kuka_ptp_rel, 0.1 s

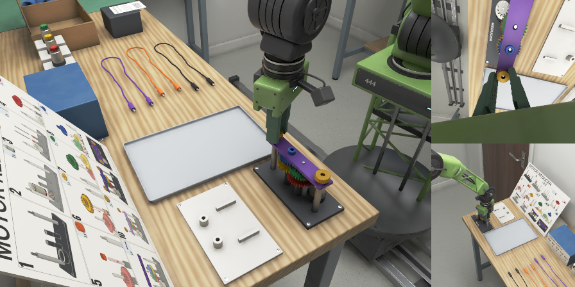R joints -5 27 117 0 36 -104, 722 61 91, 0 0 -100, 95 32 0, 23. Torso joints 552. Camera 1102 401 514, -44 -62 -66, -80 60 -4

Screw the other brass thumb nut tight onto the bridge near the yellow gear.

PTP_REL {A1 0.00, A2 0.00, A3 -0.01, A4 0.03, A5 0.01, A6 3.10}
GRIP(0.0)
